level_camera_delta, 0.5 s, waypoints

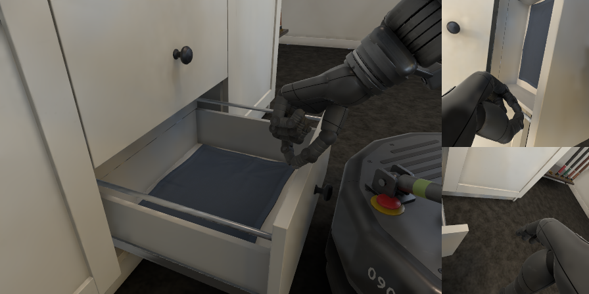R 378 178 695, 0 100 0, -34 0 94, 96, tips 15 -12 123, 21 106 124, 4 106 125, -13 107 122, -28 104 102. L 95 235 366, -38 86 -33, 56 -7 -83, 0, tips 17 -41 119, 18 -52 119, 7 -43 71, -10 -41 64, -21 -40 57. Camera 568, -1 50 87, 100 2 0

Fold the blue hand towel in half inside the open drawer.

R500500500500500500500 L390585635503546499518t498517506i497483506m500500503r500500502l500500503
